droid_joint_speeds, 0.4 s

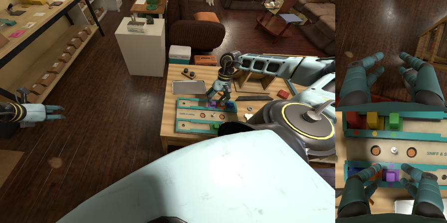R joints 84 95 -106 108 -82 84 131, 292 -431 86, -30 17 -94, 49 87 0, 40, tips 19 -28 131, 19 28 131, -19 29 131, -19 -29 131. L joints 104 68 -114 106 -98 54 -68, 542 300 166, 40 -13 -90, -31 -95 0, 32, tips 19 24 131, 19 -23 131, -19 -24 131, -19 24 131. Torso joints 823. Base. Camera 110 -31 605, 43 -23 -88, -47 -88 0

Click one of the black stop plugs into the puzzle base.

[0.05, -0.65, 0.01, -0.52, -0.28, 0.29, -1.23, 0.64, 0.000, 0.000, 0.000, 0.000, 0.000, 0.000, 0.000, 0.000, 0.000, 0.000, 0.003, -0.003, 0.00, 0.01, 0.00, 0.01, -0.01, -0.01, 0.01, 0.71, 0.000, 0.000, 0.000, 0.000, 0.000, 0.000, 0.000, 0.000, 0.000, 0.000, 0.000, 0.000, 0.004, 0.000, 0.000, 0.000]
